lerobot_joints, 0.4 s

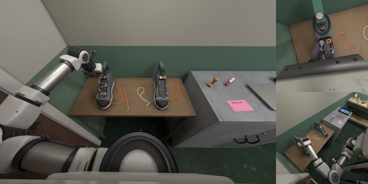R joints -88 96 81 106 90 72 -20, 732 273 183, 44 -1 -90, 0 -100 1, 15. Torso joints 615. Base. Camera 246 1 601, 63 1 -77, 1 -100 0
{"j1.pos": -88.3, "j2.pos": 96.0, "j3.pos": 81.5, "j4.pos": 106.0, "j5.pos": 89.6, "j6.pos": 71.8, "j7.pos": -19.9, "grip.pos": 14, "t1.pos": 615.2, "forward.pos": 0.0, "left.pos": 0.0, "turn_left.pos": 0.0}

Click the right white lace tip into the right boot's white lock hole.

{"j1.pos": -88.3, "j2.pos": 95.9, "j3.pos": 81.7, "j4.pos": 106.1, "j5.pos": 89.8, "j6.pos": 71.6, "j7.pos": -19.9, "grip.pos": 0, "t1.pos": 615.2, "forward.pos": 0.0, "left.pos": 0.0, "turn_left.pos": 0.0}
